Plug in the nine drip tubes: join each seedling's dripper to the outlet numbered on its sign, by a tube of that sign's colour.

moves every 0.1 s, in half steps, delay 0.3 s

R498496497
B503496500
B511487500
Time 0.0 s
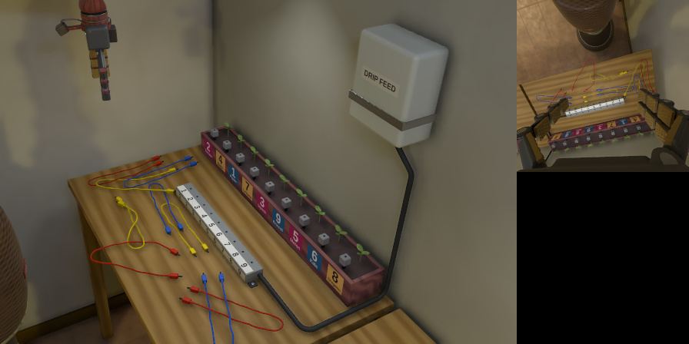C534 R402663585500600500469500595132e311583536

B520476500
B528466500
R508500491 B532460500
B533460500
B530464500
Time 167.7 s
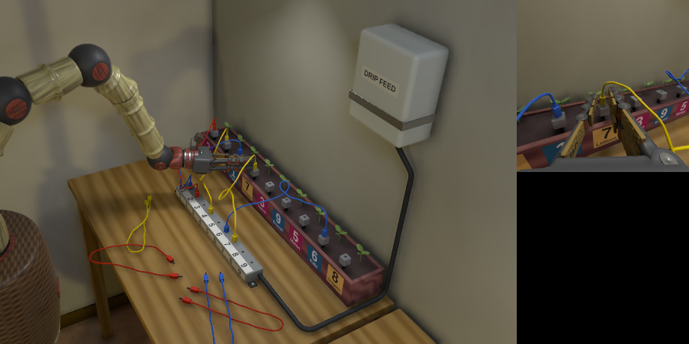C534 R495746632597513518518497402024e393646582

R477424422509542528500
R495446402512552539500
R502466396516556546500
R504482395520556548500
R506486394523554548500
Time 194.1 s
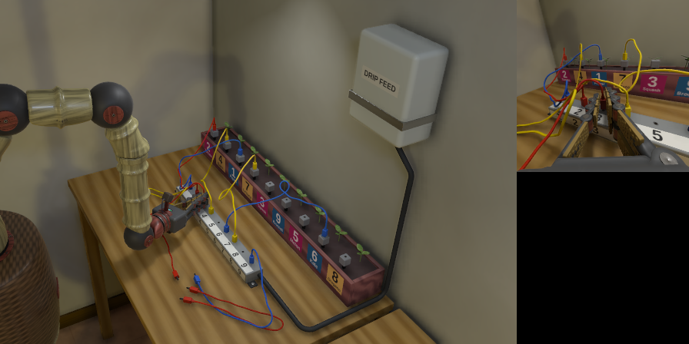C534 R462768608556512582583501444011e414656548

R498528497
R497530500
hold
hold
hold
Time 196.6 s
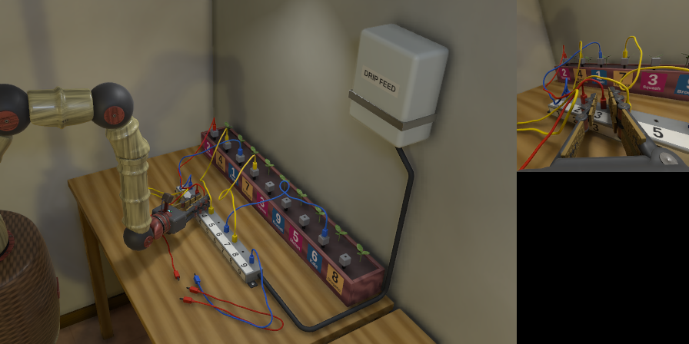C534 R462769608556513582583500444024e414657548

R454478432500496497500
R456458431493478485500
R465442446485458471527
R475444474481444459500
R479456499480438452500
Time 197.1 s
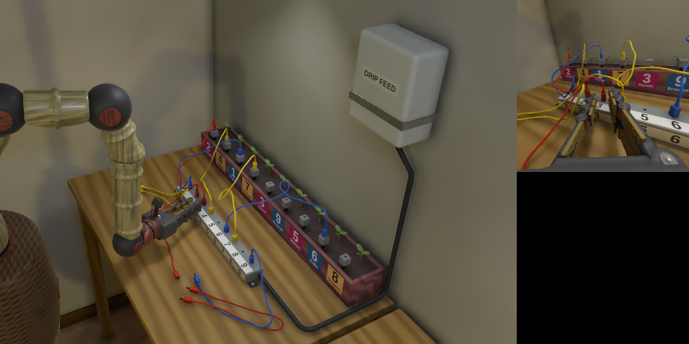C534 R455766598554513583584498446024e414654541

R482468516483438450500
R480478523486438447500
R480484526488440446500
R480486526492440445500
R479486529495440445500
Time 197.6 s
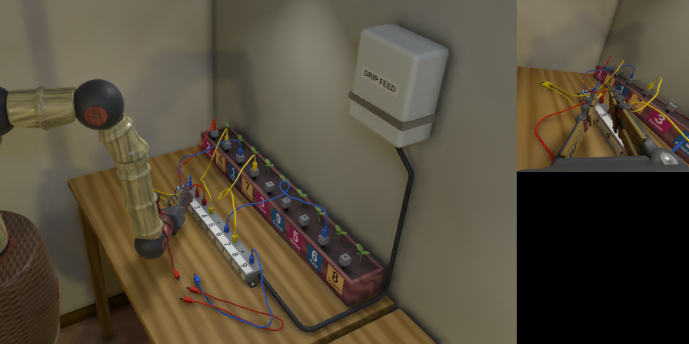C534 R448755595513515598590457495027e414643524

R481490530497442444500
R481490530500442444500
R479492529502442445500
R479492529505442445500
R479492532506442447500
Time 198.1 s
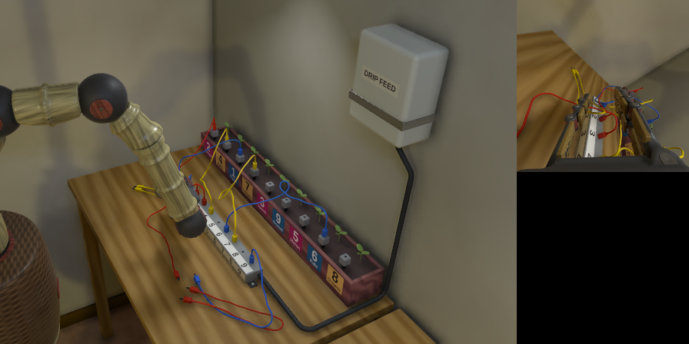C534 R443752603470527592547421539051e415642529

R479492532508442448500
R478494530510442449500
R478494530512442450500
R477494529513440452500
R477496529516440452500
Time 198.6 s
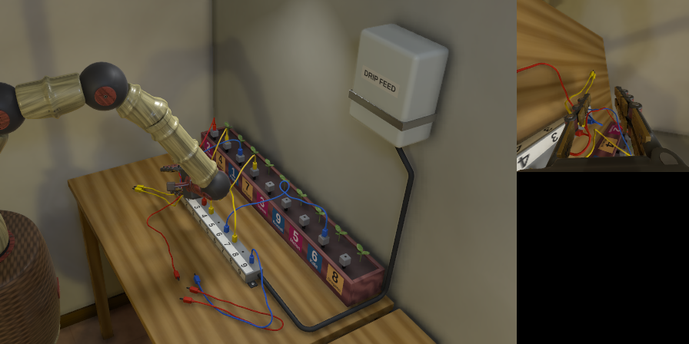C534 R438751612443546569479412542051e413641540

R477496529517438454500
R475496527515438455500
R475496527515438455500
R474498528517436456500
R473498527516436459500
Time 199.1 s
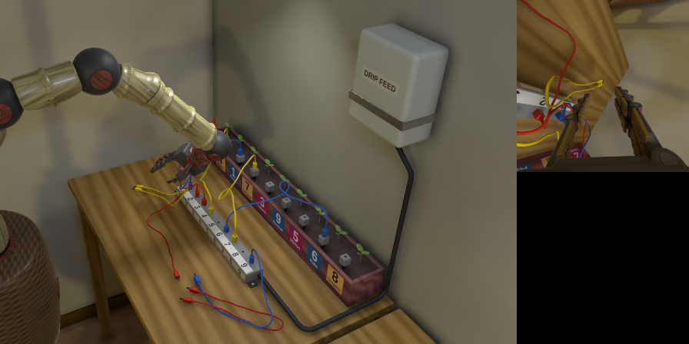C534 R432751620437566541428431502051e406637553

R473500527515436460500
R474500525515434460500
R471502525515434460500
R469504525516434462500
R467506526514432463500
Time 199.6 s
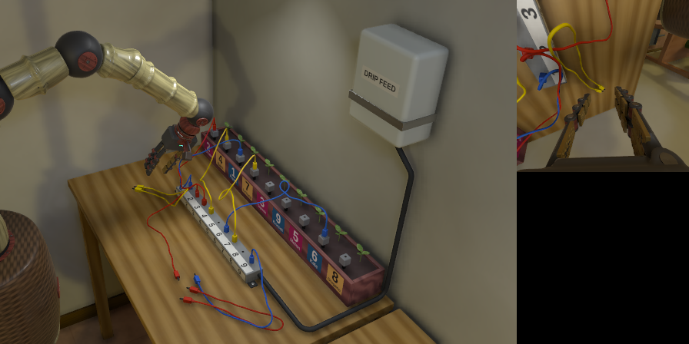C534 R426752629451585517423466447051e394631563

R464510531510434464500
R457520536510440467500
R454528536507450474500
R463528527505470483500
R475522517502490493500
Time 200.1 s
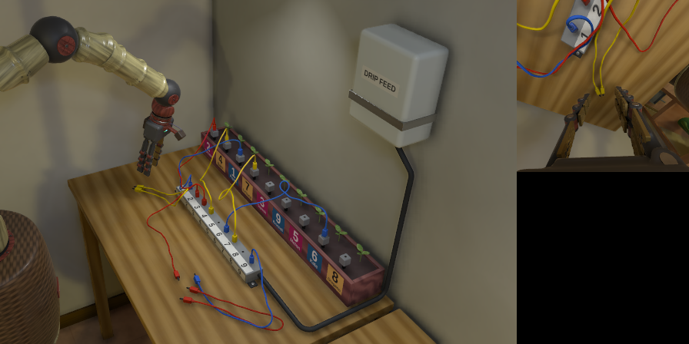C534 R417755637477597504464495407051e379625569

R488512504
R496502498
hold
hold
R513506497500506500475
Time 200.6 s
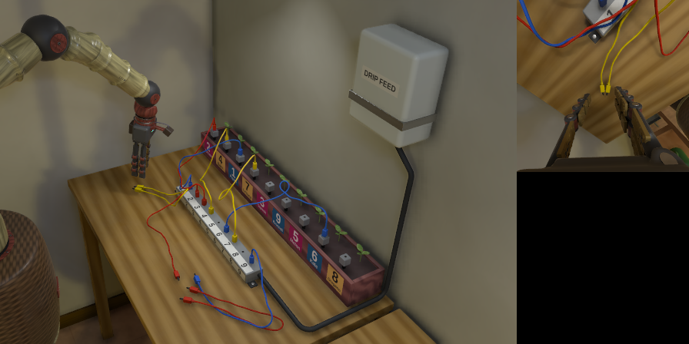C534 R410762643486599503482500402051e372627574

R528522496500514500500
R543548494500528500500
R546564494500536500500
R532560495500524500500
R513546497
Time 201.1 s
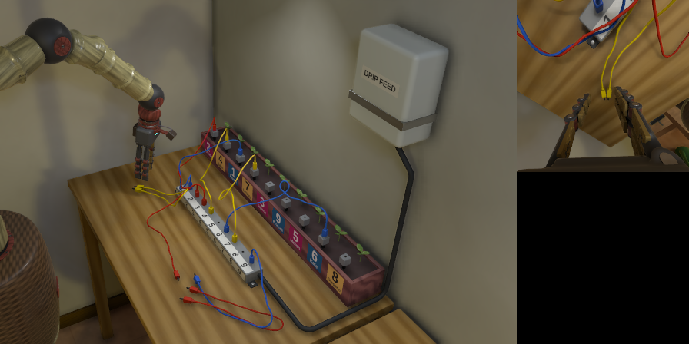C534 R414765643486599504474500403051e375629575

R500526497500502497500
R496512495500498497500
R489502496502484499500
R482500496502472499500
R479496493500464500500
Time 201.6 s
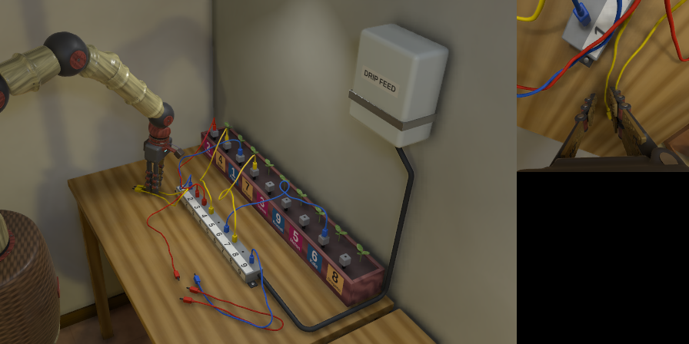C534 R420779643487599505460500408026e381638578

R480496490500464500500
R479496499500478500500
R479496509
R477496513
R475496507
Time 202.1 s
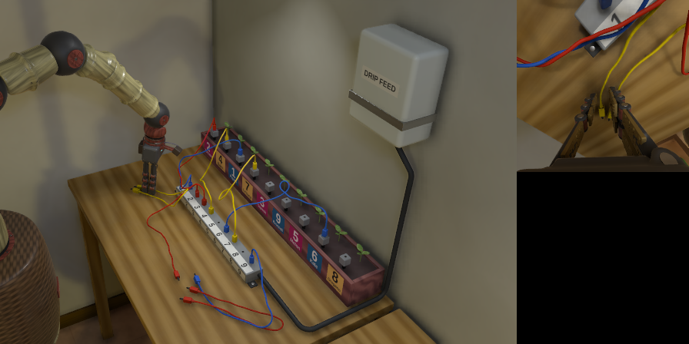C534 R416779642486599502486500401026e379638579

R483496501
R493496498
hold
hold
R499500498501498502500
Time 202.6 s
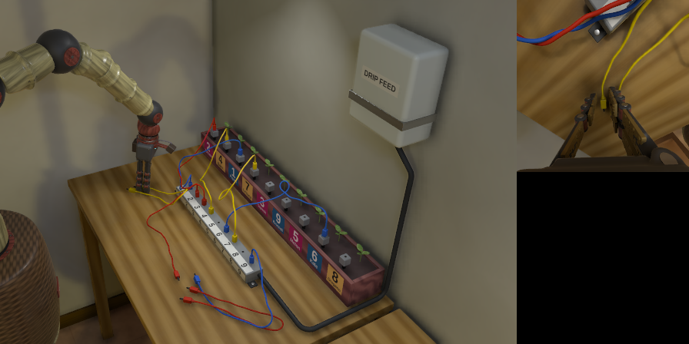C534 R411779644486599502487500401026e377638581

R499502498501496502474
R500502497
hold
hold
hold
R500500500502498499500
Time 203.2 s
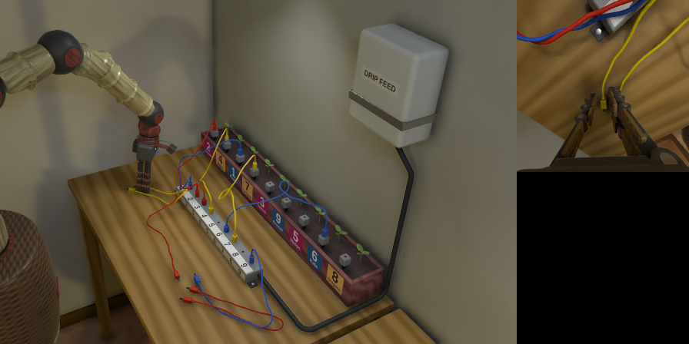C534 R411779644486599502489500401026e377638581

hold
R498500497502500499500
hold
hold
hold
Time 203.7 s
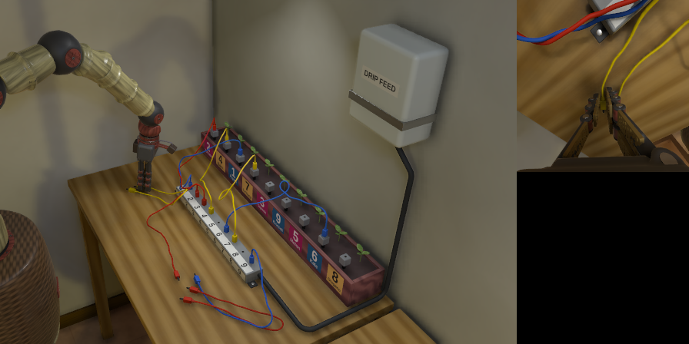C534 R411780644486599501490500401012e377638581

hold
R498492497
R496480495
R497454492500502500500
R498428484500506503500
R498406468498518507500
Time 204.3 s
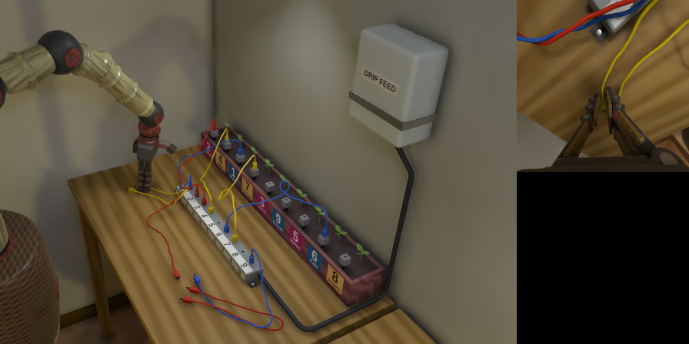C534 R411780644486599502489500401011e377638581

R497396454497532512500
R498398443495550519500
R502408438493562526500
R505424438491568530500
R507438438491570530500
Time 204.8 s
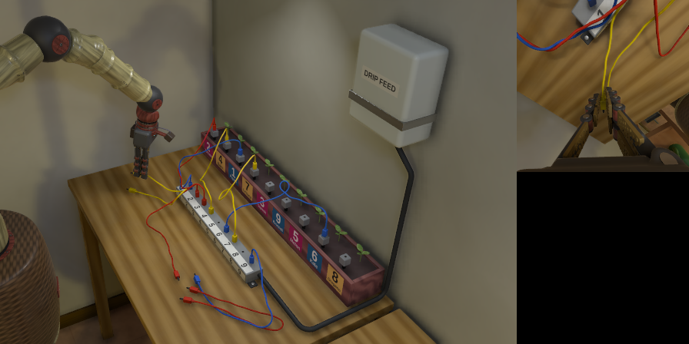C534 R410761638483598504476499403011e374625571

R509448440491570530500
R511450440489570531500
R513456439490570533500
R517460438490568533500
R521466436489568534500
